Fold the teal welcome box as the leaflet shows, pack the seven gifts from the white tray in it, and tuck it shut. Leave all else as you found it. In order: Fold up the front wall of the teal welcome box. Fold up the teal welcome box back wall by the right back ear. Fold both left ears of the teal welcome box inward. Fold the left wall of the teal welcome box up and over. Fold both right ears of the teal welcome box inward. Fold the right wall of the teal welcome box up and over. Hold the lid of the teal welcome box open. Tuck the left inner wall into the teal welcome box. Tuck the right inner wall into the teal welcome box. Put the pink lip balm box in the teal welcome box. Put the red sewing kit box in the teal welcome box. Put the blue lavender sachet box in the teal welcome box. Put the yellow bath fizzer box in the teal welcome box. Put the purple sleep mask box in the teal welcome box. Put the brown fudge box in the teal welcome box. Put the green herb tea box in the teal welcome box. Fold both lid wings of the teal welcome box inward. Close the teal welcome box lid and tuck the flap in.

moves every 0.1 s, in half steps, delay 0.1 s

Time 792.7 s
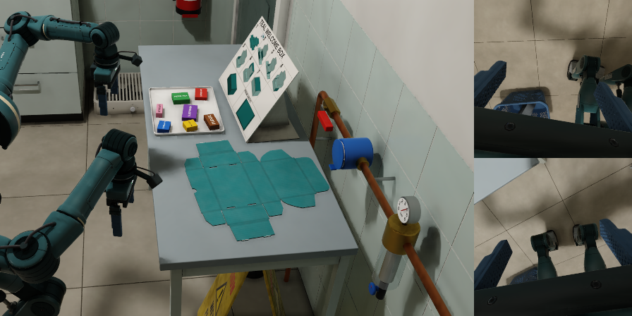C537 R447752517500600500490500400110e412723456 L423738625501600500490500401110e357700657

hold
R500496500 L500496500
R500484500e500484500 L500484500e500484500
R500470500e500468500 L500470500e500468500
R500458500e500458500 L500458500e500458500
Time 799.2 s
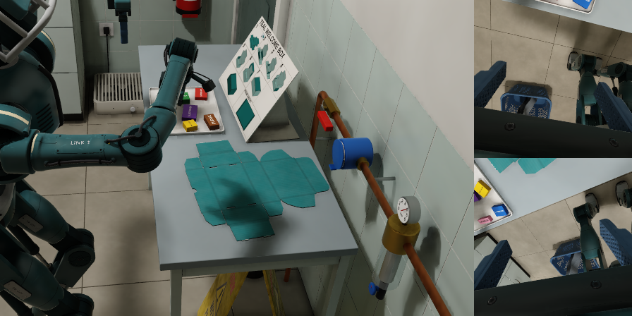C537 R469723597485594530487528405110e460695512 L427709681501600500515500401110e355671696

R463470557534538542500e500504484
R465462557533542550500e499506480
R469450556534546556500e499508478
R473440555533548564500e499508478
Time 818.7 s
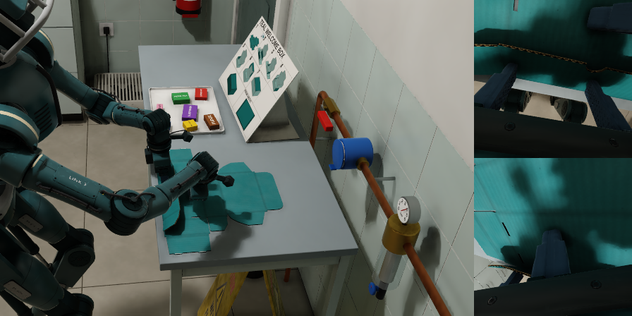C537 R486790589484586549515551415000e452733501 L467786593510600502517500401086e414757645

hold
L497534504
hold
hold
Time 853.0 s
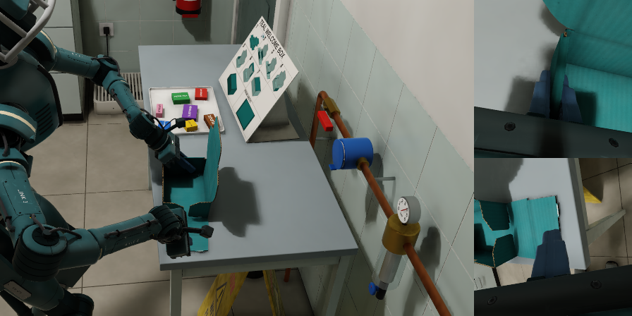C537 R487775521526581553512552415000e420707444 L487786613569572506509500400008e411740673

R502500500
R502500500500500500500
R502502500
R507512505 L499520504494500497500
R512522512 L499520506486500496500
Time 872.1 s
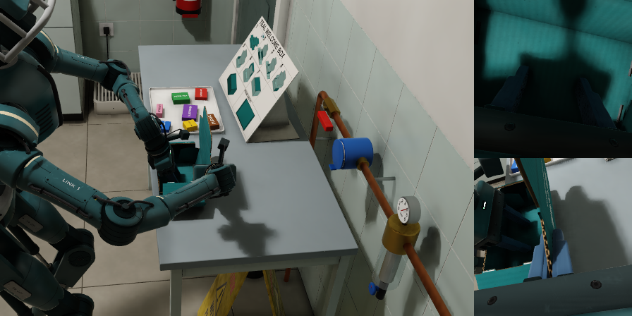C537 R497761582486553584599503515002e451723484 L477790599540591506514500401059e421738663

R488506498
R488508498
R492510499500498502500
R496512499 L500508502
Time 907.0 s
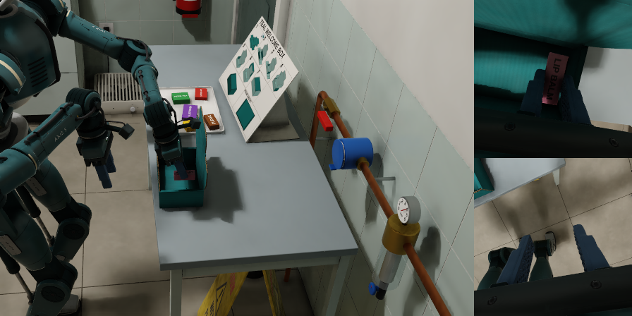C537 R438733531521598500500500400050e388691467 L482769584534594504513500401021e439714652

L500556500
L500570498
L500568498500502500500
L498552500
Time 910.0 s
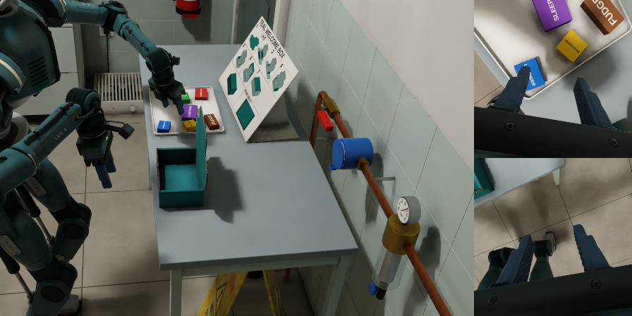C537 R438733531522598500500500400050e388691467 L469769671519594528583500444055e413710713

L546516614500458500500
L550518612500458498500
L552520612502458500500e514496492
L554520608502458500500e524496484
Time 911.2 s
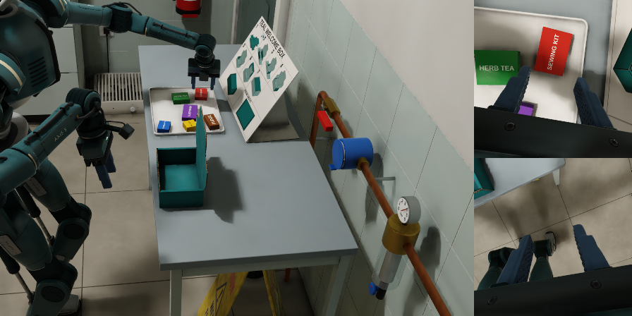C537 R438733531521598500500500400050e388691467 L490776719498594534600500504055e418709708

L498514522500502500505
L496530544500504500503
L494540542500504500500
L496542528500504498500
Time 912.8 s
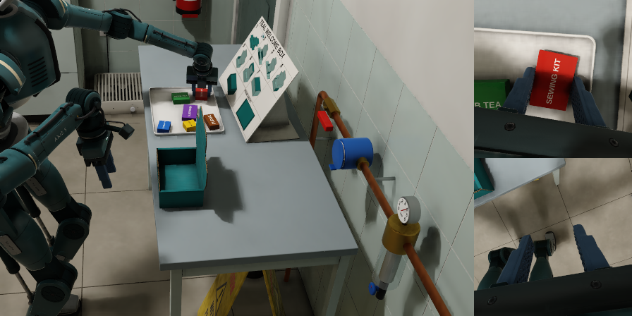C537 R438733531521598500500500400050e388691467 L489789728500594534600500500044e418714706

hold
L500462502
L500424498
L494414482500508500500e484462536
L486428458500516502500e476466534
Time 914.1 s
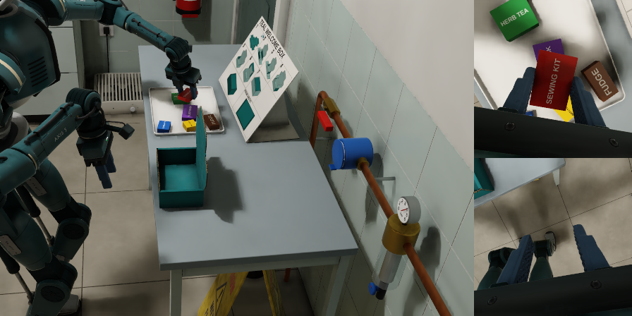C537 R438733531521598500500500400050e388691467 L478769689517594530587500450043e409708717

L468494386500542502500
L472496386500542502500
L480496384500546500500
L488498382498546500500
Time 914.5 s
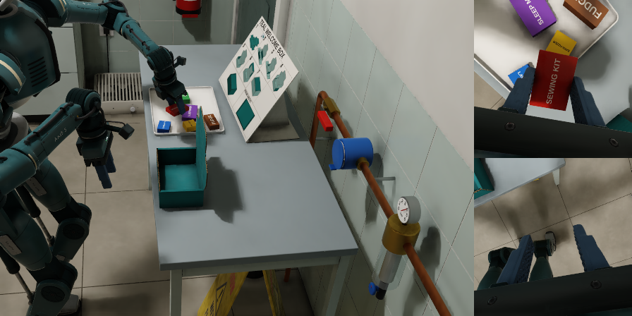C537 R438733531521598500500500400050e388691467 L471767664526594523566500425043e414710712

L498502382498542500500e548516442
L508506382500538500500e552514432
L520506382500536500500e552514422
L526508386498534500500e548510420
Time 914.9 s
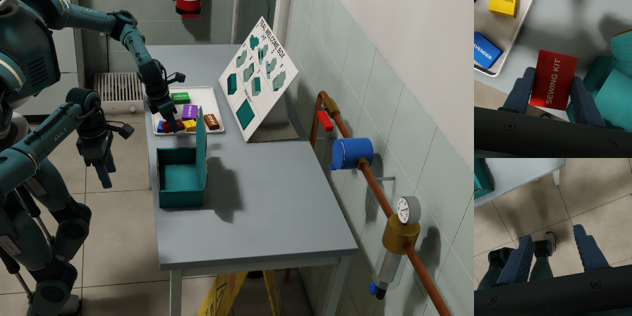C537 R438733531521598500500500400050e388691467 L470768638532594514538500408043e424714700

L532510398498532500500
L532510416500530500500
L524506442500518500500
L514504466
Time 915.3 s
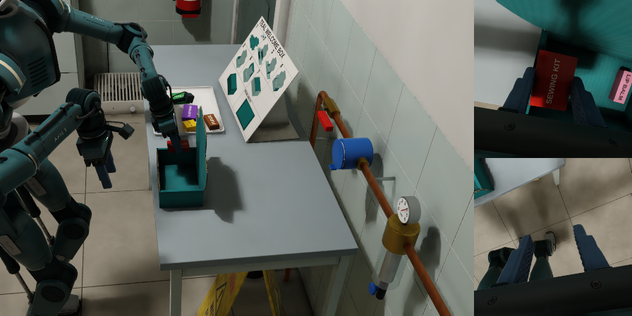C537 R438733531521598500500500400050e388691467 L477770616533594506515501401043e433716683

L508502484498500498500
hold
hold
hold
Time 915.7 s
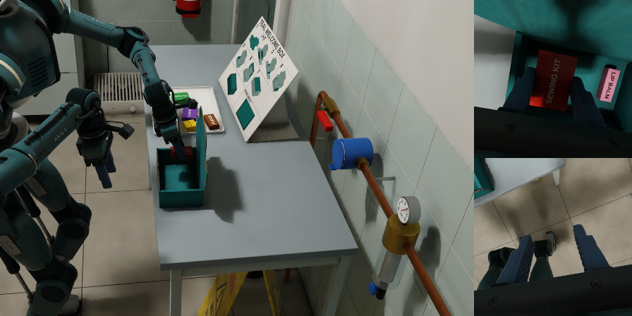C537 R438733531521598500500500400050e388691467 L479770611534594504512500401043e434716679

L498530502
L498560502
L500572500
L500566500
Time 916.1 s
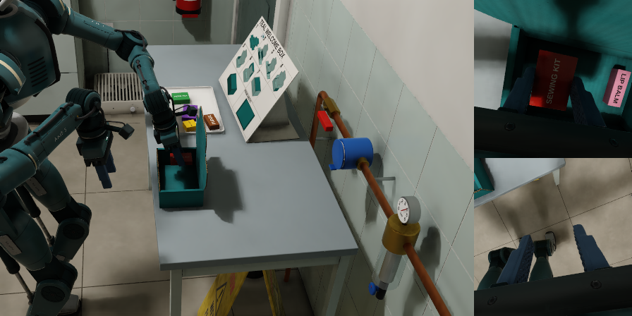C537 R438733531521598500500500400050e388691467 L478779611534594505513500401043e433719678

L498552500e492516494
L500534500500500500514
L500516500500500500503
L500504500500500500507
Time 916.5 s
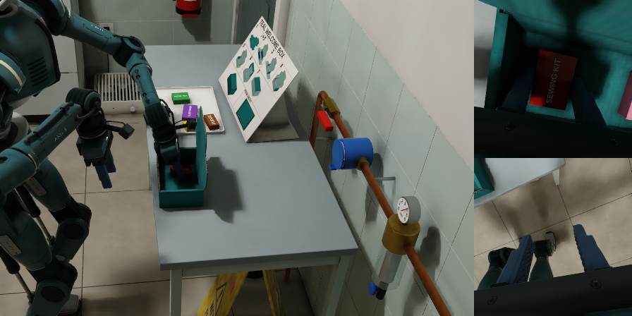C537 R438733531521598500500500400050e388691467 L478789611534594505513500401050e431723677

L500500500
hold
hold
L500462500
L500424500
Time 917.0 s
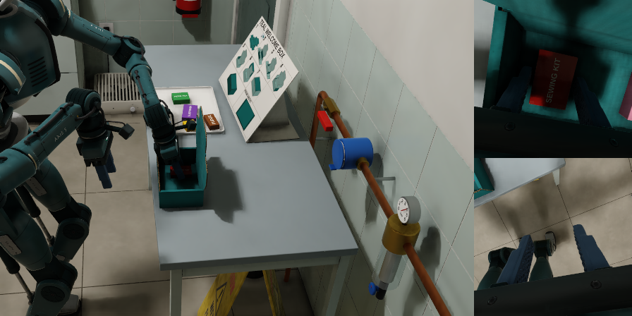C537 R438733531521598500500500400050e388691467 L478789611534594505513500401052e431723676

L500410502
L496418508500498500500e514462516
L480440532500478500500
L462464558500458500500
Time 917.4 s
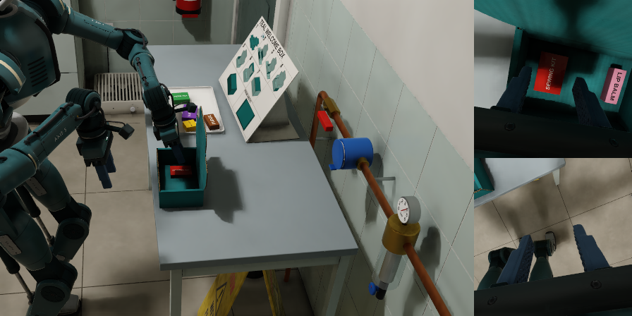C537 R438733531521598500500500400050e388691467 L478772612534594504513500401052e433717680

L448484576500446502500
L444494582500440502500
L446502584502438502500
L452506584502438500500e468508546
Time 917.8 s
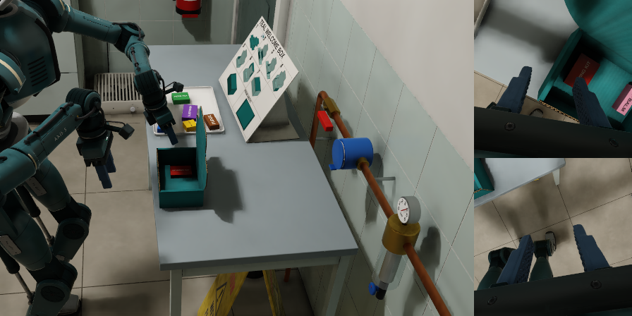C537 R438733531521598500500500400050e388691467 L468766627530594516548499412052e428718689

L464510582500438500500
L474516580500438500500
L484520574502438502500
L492524570502440502500
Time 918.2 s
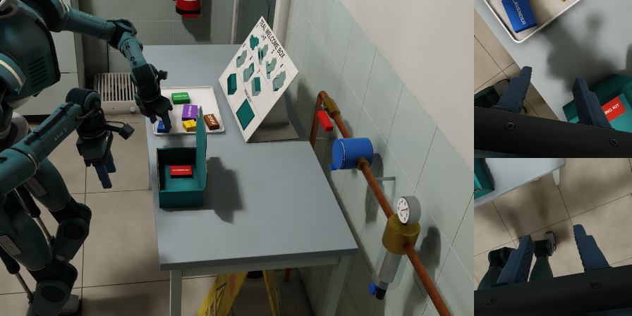C537 R438733531521598500500500400050e388691467 L460768645520594528582499443052e421720699

L502528568500440500500
L508528564500444500500e482502518
L508518540500464500500
hold
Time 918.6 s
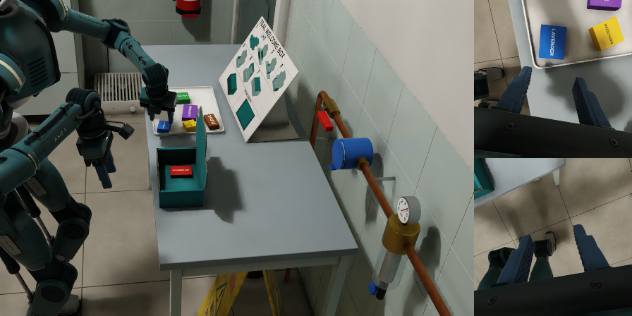C537 R438733531521598500500500400050e388691467 L459774659505594534599500485052e416721704

hold
hold
hold
hold
L500516522500498500500
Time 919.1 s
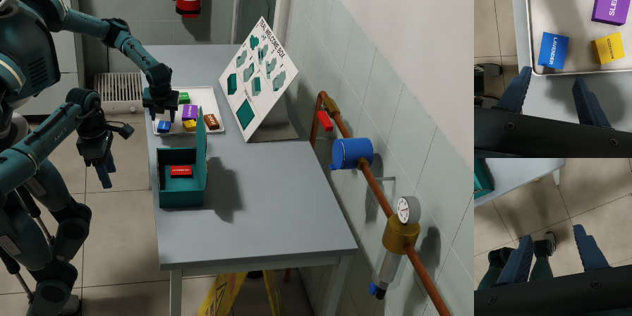C537 R438733531521598500500500400050e388691467 L460775661503594534600500490052e415721704

L500530544
L500538546500498500500
L500540530500498500500
L500540514
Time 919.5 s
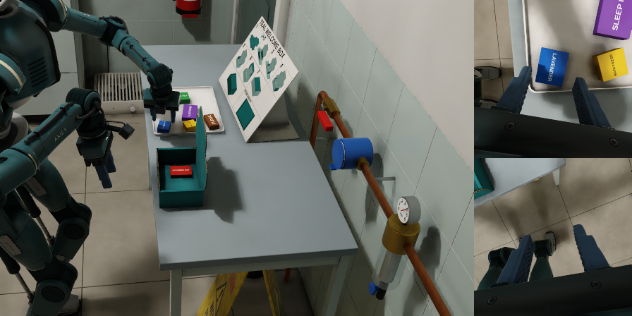C537 R438733531521598500500500400050e388691467 L460780668503594534600500492052e412721707

L500536506
L500520500
hold
hold
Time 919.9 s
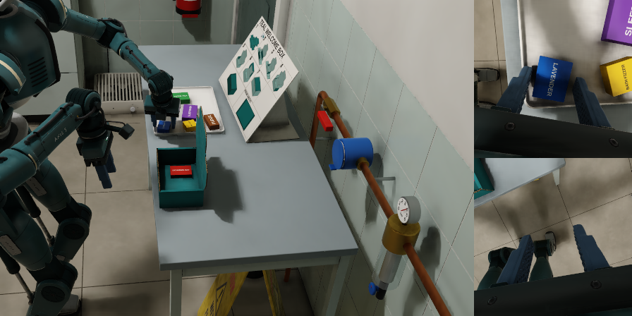C537 R438733531521598500500500400050e388691467 L460787670503594534600500492052e410723707

L500500500500500500487
hold
hold
hold
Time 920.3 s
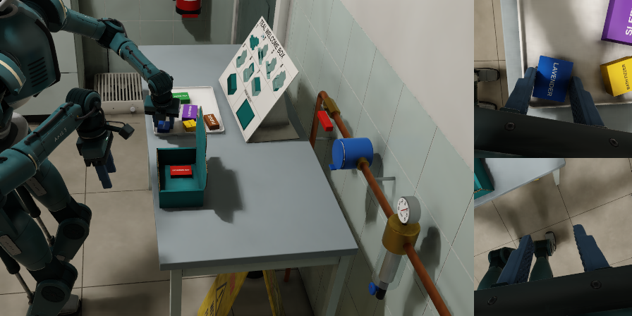C537 R438733531521598500500500400050e388691467 L460787670503594534600500492040e410723707

L500500500500500500494
hold
hold
hold
L500458500
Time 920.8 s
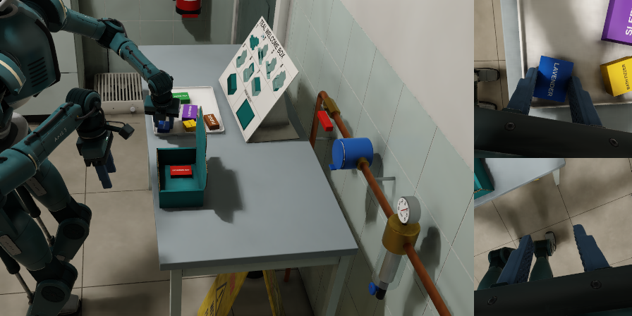C537 R438733531521598500500500400050e388691467 L460787670503594534600500492038e410723707

L502420496500502500500e512468512
L510414476500512500500
L520434452502526502500
L532464418502546500500
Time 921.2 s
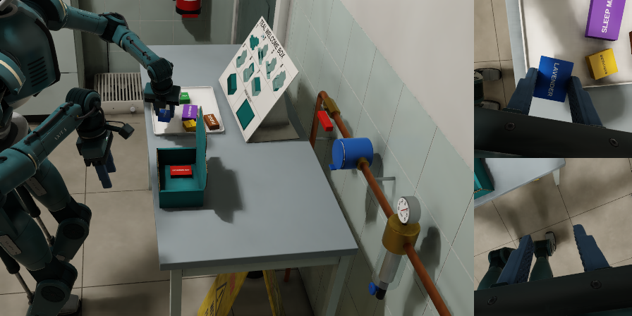C537 R438733531521598500500500400050e388691467 L462772666505594534599500486038e412719708

L540488392500560500500
L546498380500564500500
L546498376498566500500e554496426
L546498376498566500500e550490426
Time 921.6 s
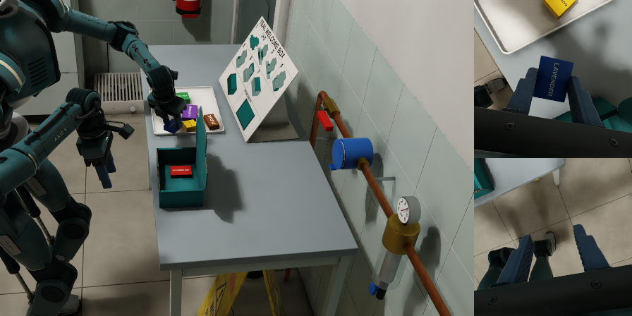C537 R438733531521598500500500400050e388691467 L470769643518594529583501445038e424720695

L544498378498566498500e544490426
L544500378498566498500e538490424
L542498378498566500500e532488422
L538498388498566500500e526486430
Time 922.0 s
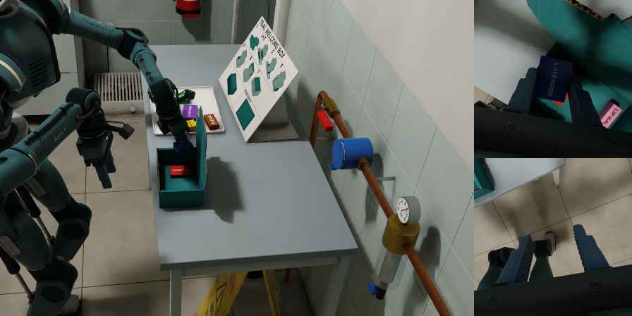C537 R438733531521598500500500400050e388691467 L480769616530594516547501412038e434717679

L532500404498562498500e518486444
L522500432498540498500e512490458
L514498460
L506500484
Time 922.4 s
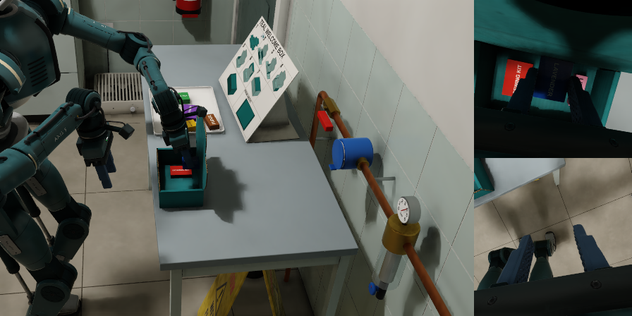C537 R438733531521598500500500400050e388691467 L486769598534594504512500401038e438714665

L502500496
hold
hold
L500530500
L500560500
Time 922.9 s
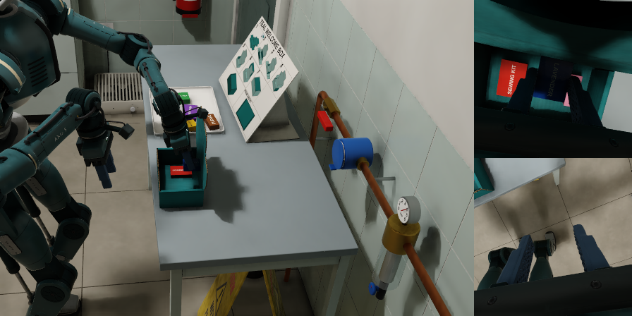C537 R438733531521598500500500400050e388691467 L487769597534594504512500401038e438714663

L498574500
L500568500500500500500
L500550500
L500532500500500500514
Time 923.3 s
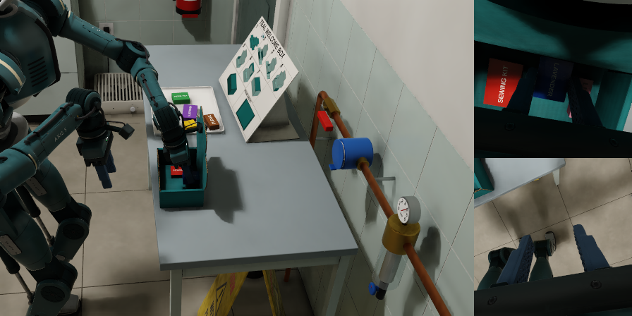C537 R438733531521598500500500400050e388691467 L487783597534594504513500401038e435721661

L498516500500500500504
L498506500500500500506
L500500500
hold
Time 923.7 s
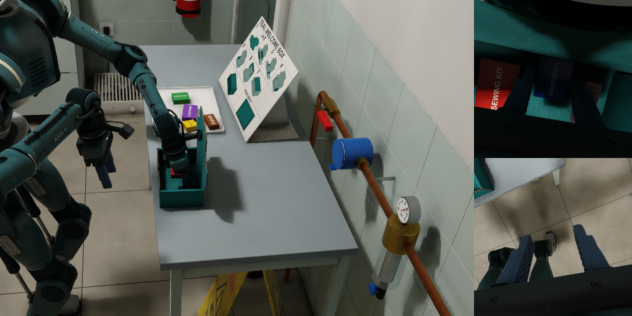C537 R438733531521598500500500400050e388691467 L486787597534594504512500401047e434722660

hold
L500462500e512480508
L500424502e518464516
L498410506e518462520
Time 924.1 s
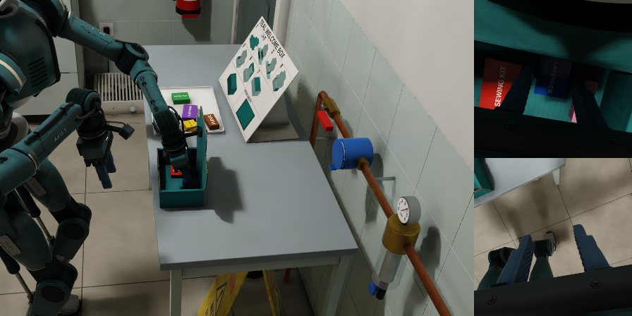C537 R438733531521598500500500400050e388691467 L487782597534594504512500401047e435721661

L494420518500498502504
L480446552500496504500
L464474586500492504500
L458494604498490506500
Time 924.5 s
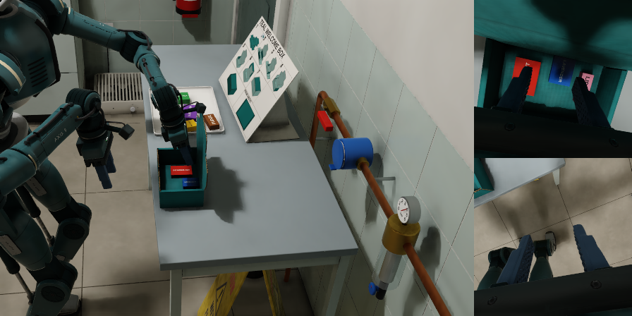C537 R438733531521598500500500400050e388691467 L483767605533594505514500401051e437714669

L462500608498488506500e464496600
L470506612500490506500e458490598
L476512612500490506500e454490590
L486514614500486506500e450488584
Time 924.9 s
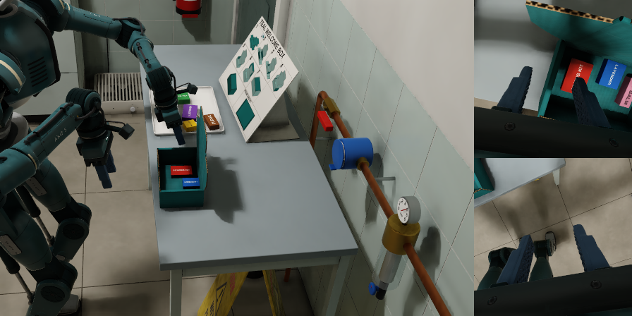C537 R438733531521598500500500400050e388691467 L476767628529596506522499402051e430714690

L494516614498484508500
L498518612498486508500
L500520610498486508500
L504518602500486508500
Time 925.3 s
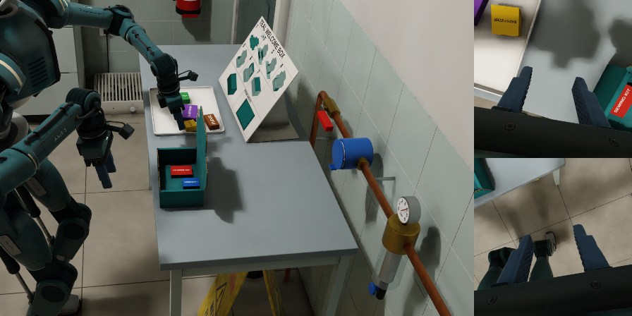C537 R438733531521598500500500400050e388691467 L475771653523597507532499405051e419711707

L506516586500486506500
L504512558
L502508536500498502500
L502502518
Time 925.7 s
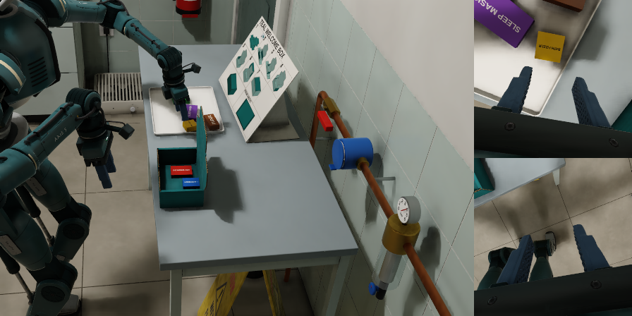C537 R438733531521598500500500400050e388691467 L475774669519598508539500408051e411709715

hold
hold
L500500498
hold
hold
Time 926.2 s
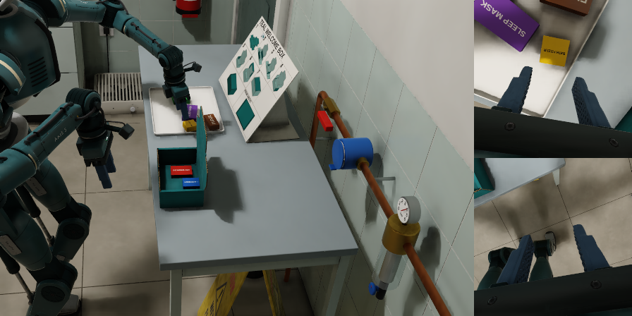C537 R438733531521598500500500400050e388691467 L476774670519598508539500408051e410709716

hold
L500500498
hold
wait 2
L518520508500494500500e510502492
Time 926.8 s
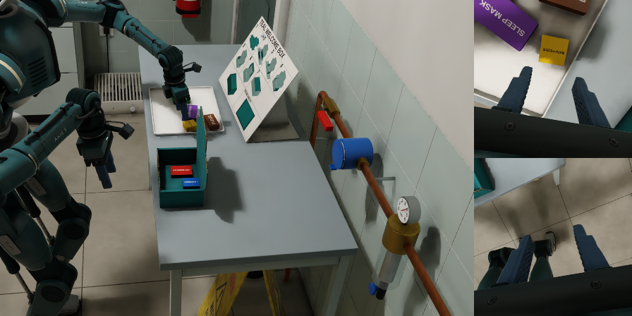C537 R438733531521598500500500400050e388691467 L476774670519598508539500408051e410709715

L534540516500492500500
L532546516500492500500
L520544510
L510540506
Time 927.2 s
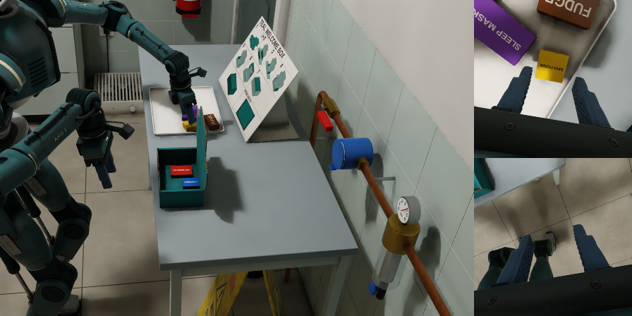C537 R438733531521598500500500400050e388691467 L481780673518598509544500410051e413711713

L504534502
L502520500
hold
L500502500500498500500
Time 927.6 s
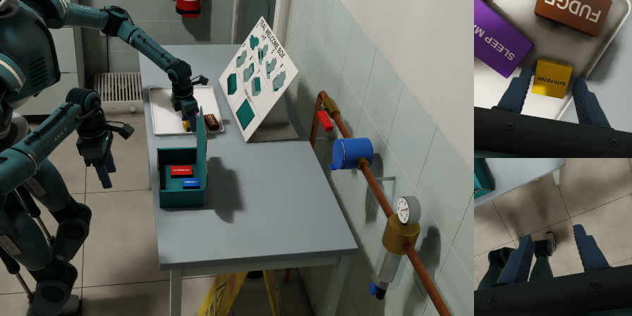C537 R438733531521598500500500400050e388691467 L482787673518598509544500410051e413714710

L500502500500498500488
hold
hold
hold
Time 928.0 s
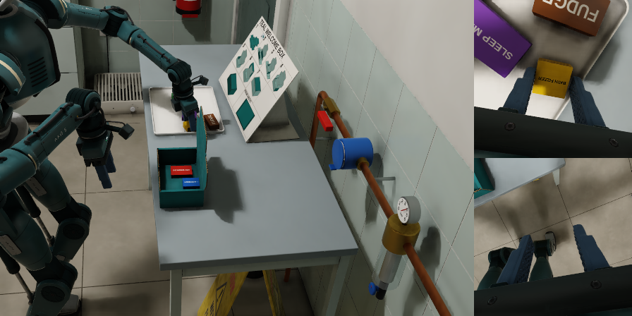C537 R438733531521598500500500400050e388691467 L482787673519598509545500411040e414714710

L498502504500500500494
hold
hold
hold
